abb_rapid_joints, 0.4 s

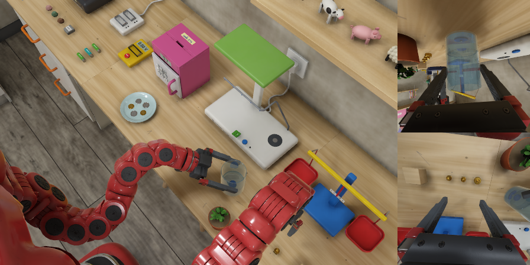R joints 68 33 -35 4 10 -36 5, 645 -300 83, 0 1 -100, 0 100 1, 80. L joints -3 6 -29 30 -12 -31 -56, 645 -118 75, 58 -66 -47, 75 66 -1, 80. Torso joints 531. Camera 303 -429 1152, 29 40 -87, 76 -65 -4
T_ROB_R: MoveAbsJ [68.4,33.4,-35.2,3.8,10.5,-35.8,5.2], vmax, fine, tool0;
T_ROB_R: g_MoveTo 80.0;
T_ROB_L: MoveAbsJ [-3.4,6.1,-28.8,30.2,-11.9,-31.2,-55.6], vmax, fine, tool0;
T_ROB_L: g_MoveTo 80.0;
Set_torso [531.2];

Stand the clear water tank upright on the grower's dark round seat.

T_ROB_R: MoveAbsJ [68.3,33.4,-35.2,3.8,10.5,-35.8,5.2], vmax, fine, tool0;
T_ROB_L: MoveAbsJ [-1.1,5.7,-28.9,28.4,-10.4,-29.1,-55.9], vmax, fine, tool0;
